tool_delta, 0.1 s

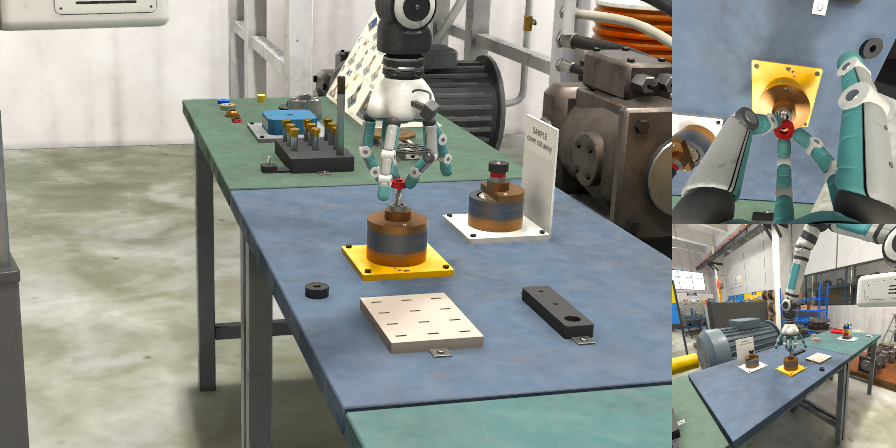R 101 407 1599, 0 100 0, -83 0 56, 21, tips 0 -18 146, 91 -30 145, 12 15 146, -11 16 146, -89 -29 145. Base. Camera 542, 1 29 96, 100 -2 0

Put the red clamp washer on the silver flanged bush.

R500500513500500500485t500507497i501500500m495495496r504494497l500500500
